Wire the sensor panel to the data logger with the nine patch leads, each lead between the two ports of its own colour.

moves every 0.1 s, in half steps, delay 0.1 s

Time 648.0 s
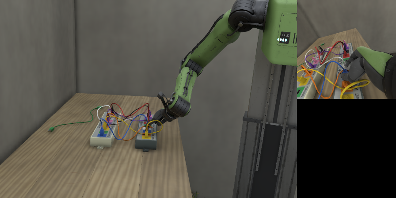C517 R506621560429568518531507595017t515526624i515571625m507545572r490541566e552559588

R506492496500496500500
R512478496498490500500t501496501m500499501
R520460496498482498500m500500501
R524436498500468498500t500499501
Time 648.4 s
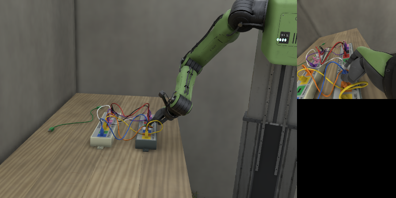C517 R507619560429569515527507596018t515523624i515568626m507544573r490540566e551557590

R524416500502456496500t500502500
R518408500510448496500t500505500
R512410500516448496500
R510430494512458498500
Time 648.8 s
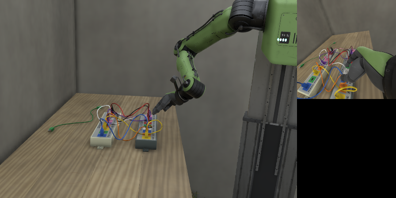C517 R512602559430571494497505600018t516523625i515568626m507544574r490540566e542538599

R508452488504474500500
R504476492502488500500
R502494500502496500500
R500500502502498500500
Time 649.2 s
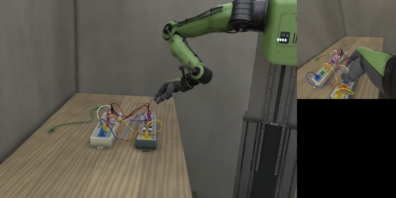C517 R514591556433572483474499597015t516526625i515568626m507544574r490540566e530522596

hold
hold
hold
R488496498490508510500t500499500i500501500
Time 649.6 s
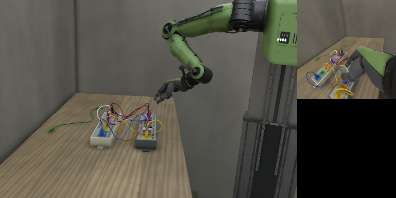C517 R514591557434573483473499596015t516526625i515568626m507544574r490540566e529522596

R474494498480516520500
R462490494472524528500
R454488492466528534500
R452488492462530536500
